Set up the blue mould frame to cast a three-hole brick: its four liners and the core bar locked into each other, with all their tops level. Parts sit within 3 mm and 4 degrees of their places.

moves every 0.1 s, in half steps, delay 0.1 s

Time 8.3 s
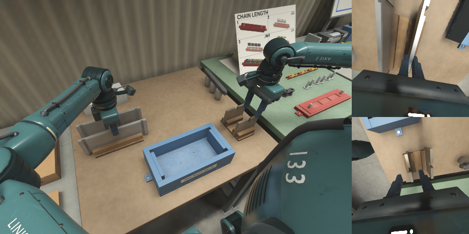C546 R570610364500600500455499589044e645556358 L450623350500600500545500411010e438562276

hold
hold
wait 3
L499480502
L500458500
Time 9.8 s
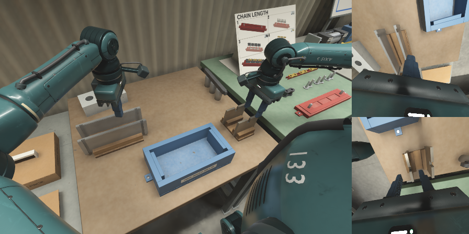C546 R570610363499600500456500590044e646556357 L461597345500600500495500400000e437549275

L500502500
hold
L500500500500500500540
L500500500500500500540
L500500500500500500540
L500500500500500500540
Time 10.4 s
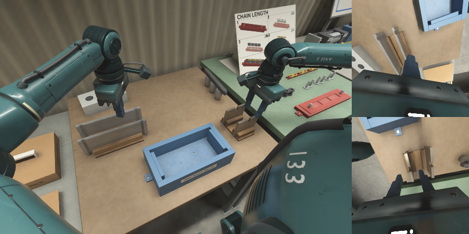C546 R570610363499600500456500590044e646556357 L461597345499600500493500400000e437549275

L500500500500500500540
L500500500500500500540
L500500500500500500536
hold
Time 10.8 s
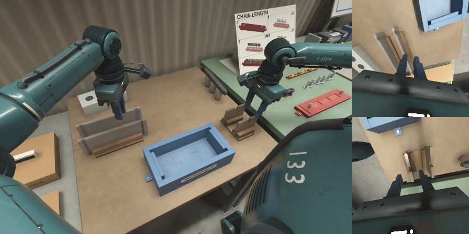C546 R570610363499600500456500590044e646556357 L461597345499600500493500400022e437549275

hold
hold
hold
hold
L489512504500488500500
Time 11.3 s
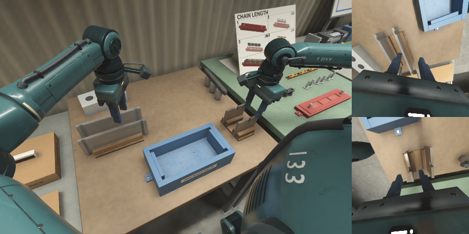C546 R570610363499600500456500590044e646556357 L461597345499600500493500400044e437549275

L480526506500474500500
L474536508503466499500
L474538510503464499500
L471540511501464498500
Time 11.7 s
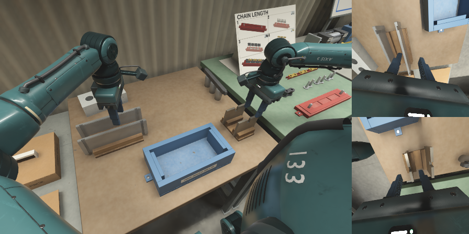C546 R570610364499600500456500590044e646556357 L457601346500600500508500400044e437551274

L473542512501464498500
L472546509502466501500
L474552508502468501500
L482552505500478500500
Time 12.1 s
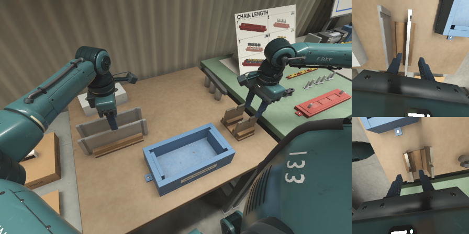C546 R570610363499600500456500590044e646556357 L451610348501600500534500406044e437556275

L492552503500488500481e503516499
L497542503
L499532502
L500520500
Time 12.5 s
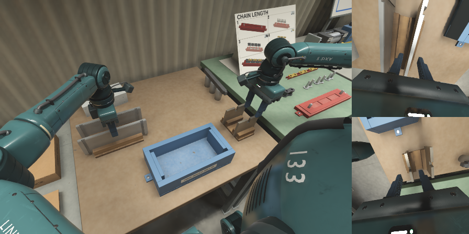C546 R570610363499600500456500590044e646556357 L449621349501600500545500411034e438560275

hold
hold
L500498500500500500475
hold
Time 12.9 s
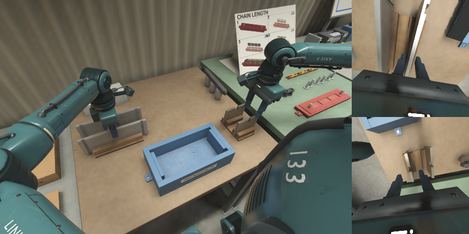C546 R570610363499600500456500590044e646556357 L449624349500600500545500411025e438561275

hold
hold
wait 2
L502490501
L500480500
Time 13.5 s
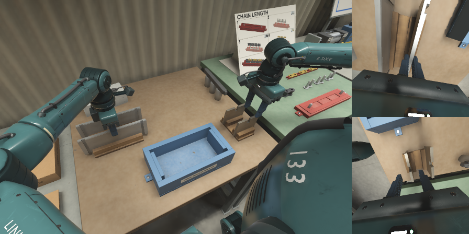C546 R570610363499600500456500590044e646556357 L449623349500600500545500411010e438561275

L500470500
L502464501
L502472501
L501474503
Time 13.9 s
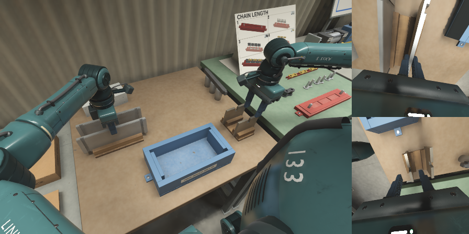C546 R570610364499600500456500590044e646556357 L449621349501600500545500411010e437560275

hold
L502484501
L501488498
L501470498
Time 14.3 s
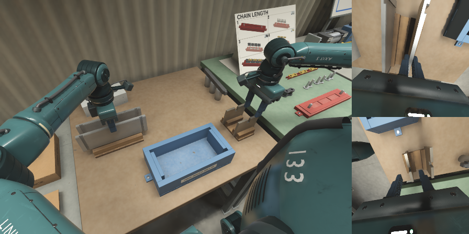C546 R570610364499600500456500590044e646556357 L449618349501600500545500411010e437559275

L503446499
L512422497502514501500
L525412489500532500500
L540424483500552500500e494466493
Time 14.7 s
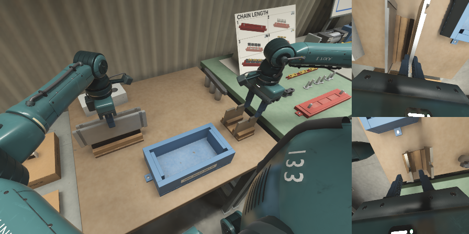C546 R570610364499600500456500590044e646556357 L450610349500600500541500409010e437556275

L552446477500568500500e496474494
L560466474497576501500e499482497
L560474474497576501500e500490500
L559482476498576499500e500494500
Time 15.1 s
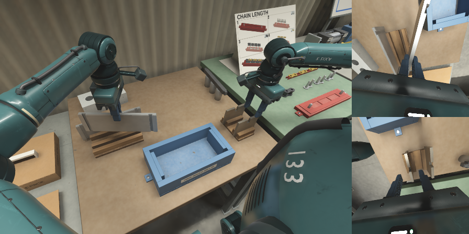C546 R570610364499600500456500590044e646556357 L460599345500600500495500400010e436551274

L559486476498576499500e504496506
L560490474497576501500e504494506
L561492475497578501500e505498509
L560488474497578501500e505496509
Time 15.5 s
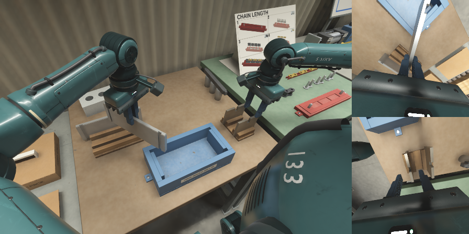C546 R570610364499600500456500590044e646556357 L472598339499600500441499419010e437550275

L557490475497576501500e509496515
L559492476496576500500e509498515
L559492476496576498500e512498518
L560490474496576498500e513494519
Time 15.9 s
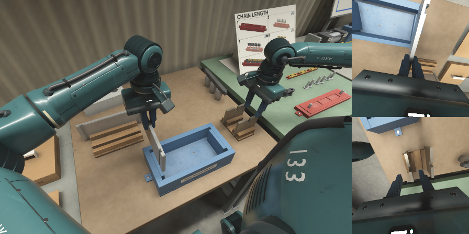C546 R570610364499600500456500590044e646555357 L485598334498600499406498466010e438550277

L560488474497576501500e515494522
L560490474497576501500e519496526
L559490476496576500500e519494526
L559492476496576500500e524498530
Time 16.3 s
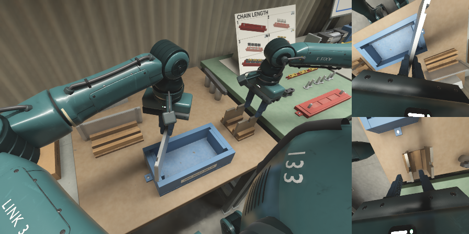C546 R570610364499600500456500590044e646556357 L497597329497600499403498523010e442550282

L559494476496576500500e526500531
L557498475496574500500e526502531
L555508474496572500500e527504527
L541512481496554498500e521504522
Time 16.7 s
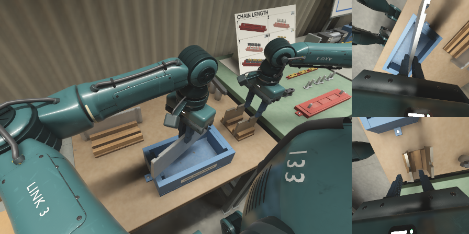C546 R570610364499600500456500590044e646555357 L510598324496600498431499572010e447551289

L526516490498532499500e514508513
L511510496500514500500e506504507
L503504497e504502502
hold
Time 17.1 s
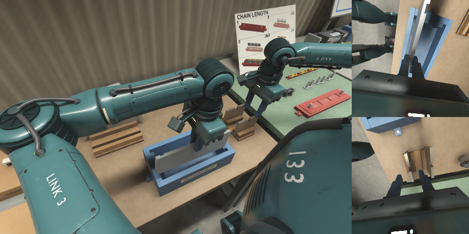C546 R570610364499600500456500590044e646556357 L516603321496600498455500589010e450553292

hold
hold
hold
L500492500499500502500
hold
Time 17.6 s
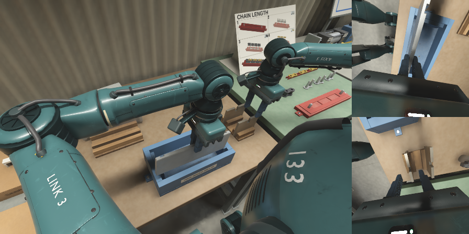C546 R570610364499600500456500590044e646556357 L516603321496600498454500589010e450553292

hold
hold
L502490496500502500500
L502492495
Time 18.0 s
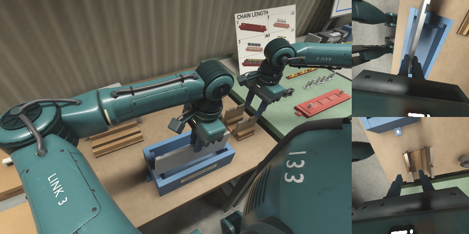C546 R570610364499600500456500590044e646556357 L516603321496600497455500589010e450553292

L502504496
L501518498
L502516495
L510504493
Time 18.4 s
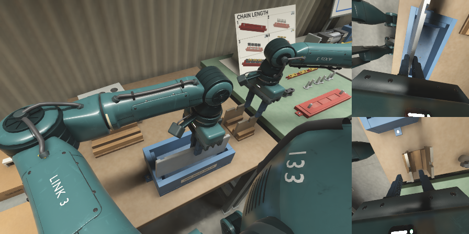C546 R570610364499600500456500590044e646556357 L516607320496600498455500589010e450555292

L520498500
L525498509501500498500
L517500505501502492500
L503504499505502489500
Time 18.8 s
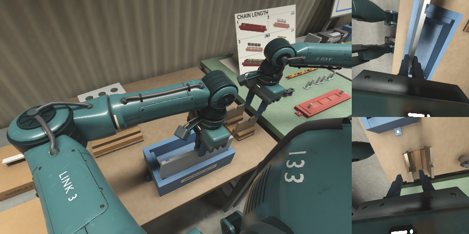C546 R570610364499600500456500590044e646556357 L520609321497600498455500589010e453556294

hold
hold
L501490498498500499500
L501492498
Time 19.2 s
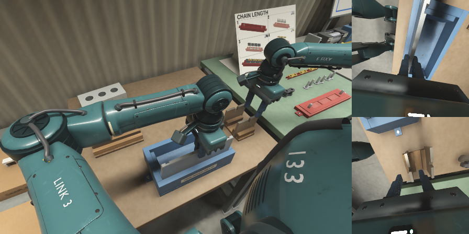C546 R570610364499600500456500590044e646556357 L520610321501600500455500589010e450558292

hold
L501494498
L501510498
L501528498
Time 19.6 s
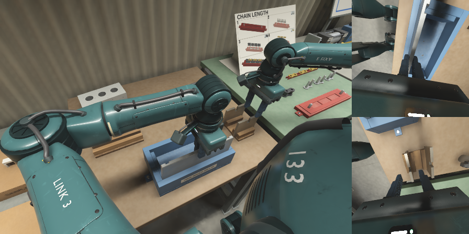C546 R570610364499600500456500590044e646556357 L520610321501600500455500589010e450559291

L500542500
L498544499
L500534500
L500520500
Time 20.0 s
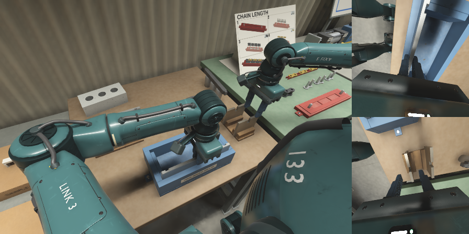C546 R570610364499600500456500590044e646556357 L519621321501600500455501589010e450564290

hold
hold
hold
L501504498500500500518
hold
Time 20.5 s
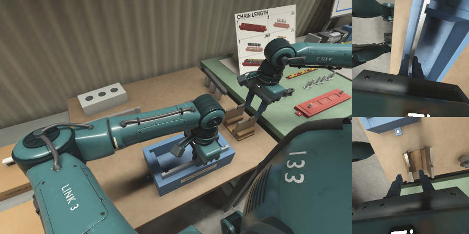C546 R570610364499600500456500590044e646556357 L519623321501600500455501589010e450565290

hold
hold
hold
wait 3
L500480500500500500516e498480504
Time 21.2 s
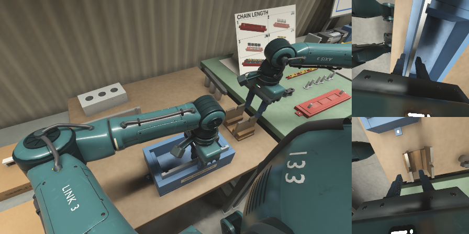C546 R570610363499600500456500590044e646556357 L519623321501600500455500589028e450566290

L497458501
L487432510
L470420518
L446432533
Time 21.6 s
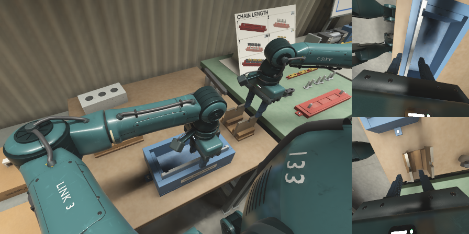C546 R570610363499600500456500590044e646556357 L518615321501600500455500589044e449560290

L422454544
L407476553
L404490554
L405496557
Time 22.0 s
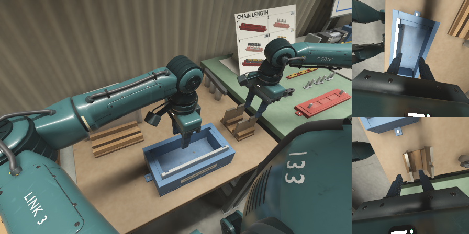C546 R570610363499600500456500590044e646556357 L503604330502600500455501589044e443554284

L405496557
L403498558
L403498556e494488493
L403496556
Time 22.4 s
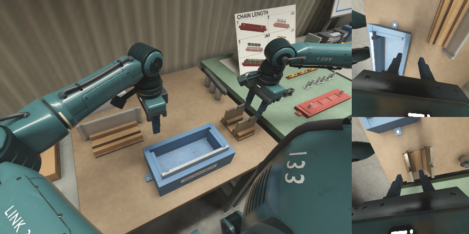C546 R570610363499600500456500590044e646556357 L482603342502600500455501589044e440554280

L403494558501500503500
L405496557
L405496557
L409496554
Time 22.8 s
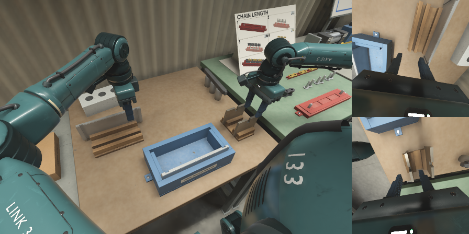C546 R570610363499600500456500590044e646556357 L462603354502600500455501589044e441553282

L419496550
L439496539
L460496526
L481498513
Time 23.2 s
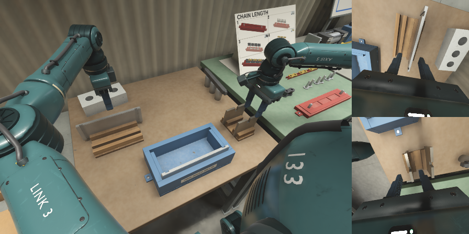C546 R570610364499600500456500590044e646556357 L444602363502600500455501589044e447552289

hold
hold
hold
hold
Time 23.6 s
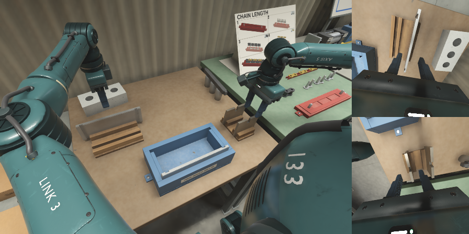C546 R570610363499600500456500590044e646556357 L442602365501600501455500590044e449551290

L500520500
L499540502
L499558502500498500500e502522501
L501566503e504522502
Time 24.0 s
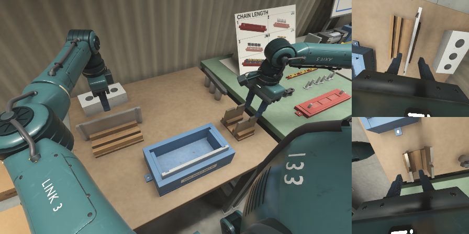C546 R570610363499600500456500590044e646556357 L442607365501600501455500589044e449554290

L502564501
L500556500500500500482
L500542500
L500534500
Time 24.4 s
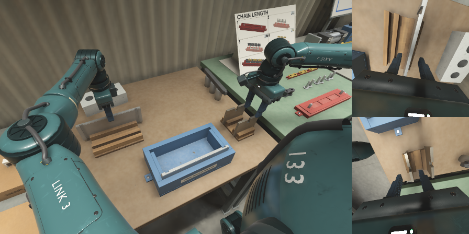C546 R570610363499600500456500590044e646556357 L442620365501600501454500589040e450559291

L500518500
L500506500
hold
L500500500500500500474
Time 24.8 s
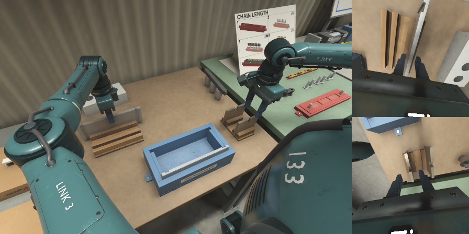C546 R570610363499600500456500590044e646556357 L442624365501600501454500589026e450561291

hold
hold
hold
L499500502502500501500
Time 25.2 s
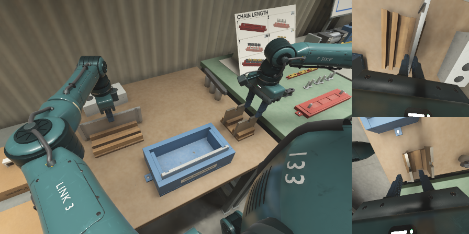C546 R570610363499600500456500590044e646556357 L442624365501600500455500589010e450561291

hold
hold
hold
L499478502
L501454503
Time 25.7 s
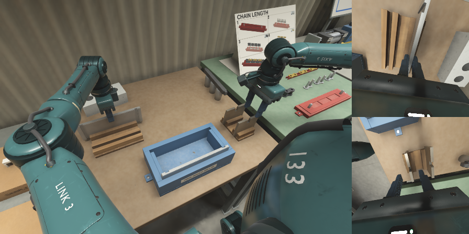C546 R570610363499600500456500590044e646556357 L442624365501600501455500589010e450561291

L506418501
L518388495
L539390486
L561410476499500502500e484462482
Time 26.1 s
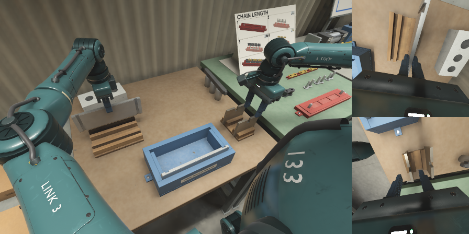C546 R570610364499600500456500590044e646556357 L444608365501600501454499589010e448556289

L584440469e484474482
Re500498500 L595460463499500502500e487480485
L604478458499500502500e491490490
L605486459498502504500e499496497
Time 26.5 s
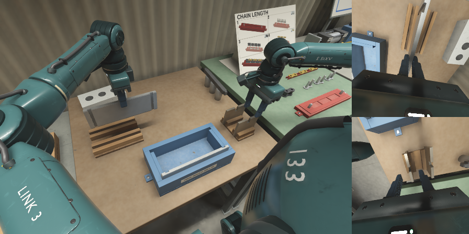C546 R570610364499600500456500590044e646555357 L462598358499600500454499589010e444550286

L607488460e509496510
L607488460497500501500e513494515
L605490459497500501500e519498521
L605492461e524498526
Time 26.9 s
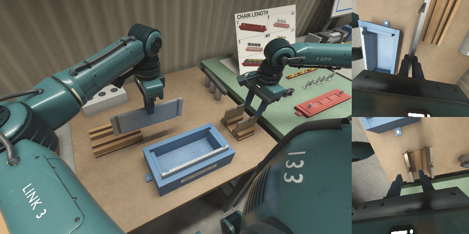C546 R570610364499600500456500590044e646556357 L485597349497600499454500589010e445550287

L597498464499502502500e527498527
L584508467e529500528
L558516477e522508520
L532516488500500500500e510508511
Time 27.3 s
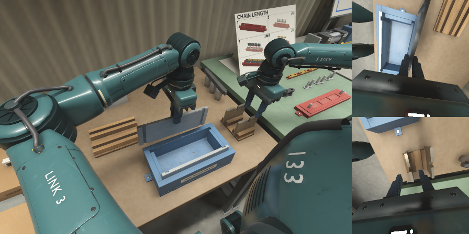C546 R570610364499600500456500590044e646556357 L504600342496600498455500589010e451550292

L511512494e507506505
L503504499499500502500e505500504
Le505498504
hold
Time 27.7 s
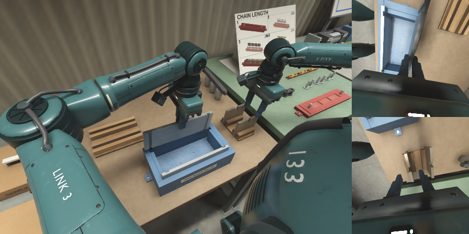C546 R570610364499600500456500590044e646556357 L506604341495600497455500589010e452552294

hold
hold
hold
L502504501
L502516501
